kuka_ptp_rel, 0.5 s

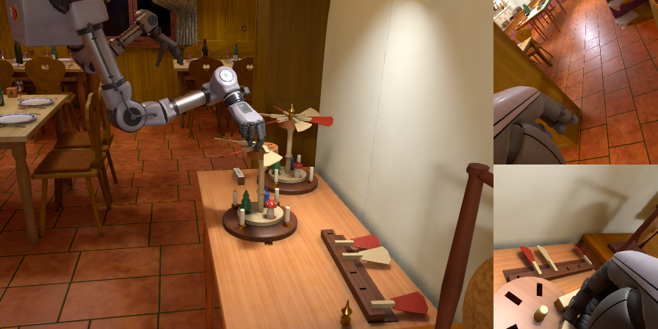R joints 10 6 93 -35 -92 79, 475 -419 1106, 9 -6 -99, 13 -99 8, 11, tips 15 32 124, 21 58 125, 5 58 125, -12 43 56, -28 41 51. L joints 29 27 96 27 -88 3, 593 425 1247, 0 0 -100, -100 0 0, 96, tips 15 12 123, 26 -105 124, 5 -106 125, -16 -106 122, -40 -102 103. Torso joints 797. Base. Camera -298 -1468 1526, 54 76 -35, 82 -57 3

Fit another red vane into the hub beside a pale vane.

R: PTP_REL {A1 -1.80, A2 2.88, A3 7.24, A4 2.41, A5 -5.41, A6 -1.76}
R: GRIP(18.3)
R: SET_thumb({thumb_x -0.1, thumb_y -3.6, thumb_z 0.2})
R: SET_index({index_x 0.2, index_y 5.1, index_z 0.3})
R: SET_middle({middle_x 0.0, middle_y 4.9, middle_z 0.3})
R: SET_ring({ring_x -0.1, ring_y -2.1, ring_z 4.0})
R: SET_little({little_x -0.4, little_y -1.3, little_z 3.4})
